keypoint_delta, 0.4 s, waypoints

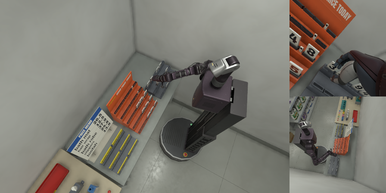R 78 1277 766, -9 100 3, -86 -9 50, 26, tips 12 20 105, 20 59 106, 6 59 105, -8 34 53, -18 33 47. Base. Camera 1483, -1 90 45, 100 1 0

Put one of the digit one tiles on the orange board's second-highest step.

R630541596498502506490498509t500500500i500500500m500501500r500500501l500500502 B500500500
